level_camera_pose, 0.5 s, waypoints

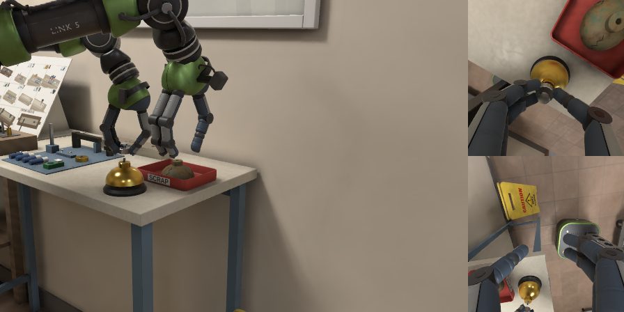R -81 160 705, -5 100 -5, -59 -7 -80, 50, tips 0 -34 145, 12 33 146, -12 33 147. L -232 218 922, -10 99 2, 98 11 -16, 16, tips 0 17 145, 12 -15 146, -12 -16 146. Base. Camera 1196, 1 24 97, 100 -4 0
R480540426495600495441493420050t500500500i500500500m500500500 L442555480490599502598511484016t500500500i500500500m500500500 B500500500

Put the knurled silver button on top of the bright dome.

R480540427495600495441493420050 L443555479490599501598510483001t500486495i500509497m500515494
